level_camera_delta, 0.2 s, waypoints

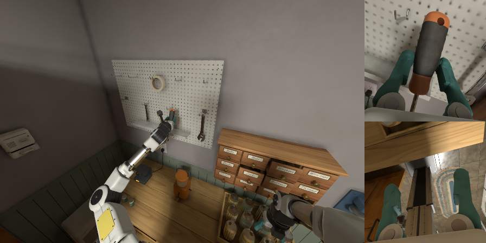R 351 622 232, 0 100 0, 90 0 -43, 72. L -69 330 672, 23 -1 97, 97 -6 -23, 30. Camera 1027, 0 46 89, 100 0 0

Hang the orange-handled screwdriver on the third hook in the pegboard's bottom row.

R500500500500500500500 L492476513508491486470
